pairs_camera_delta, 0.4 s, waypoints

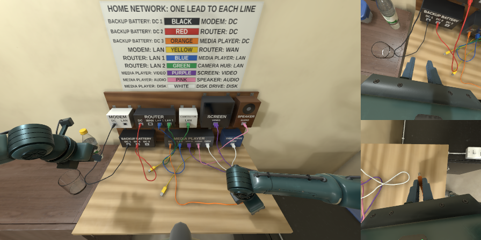R 261 300 476, 48 63 61, 29 54 -79, 10. L -318 139 456, 0 45 89, 100 -1 1, 30. Base. Head 0 34. Camera 591, 0 -83 -56

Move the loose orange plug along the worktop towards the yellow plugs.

R: position x=-33 y=-13 z=+9 rotation rx=+0.0 ry=-21.1 rz=-14.6 grip=-10 | L: position x=+0 y=+0 z=+0
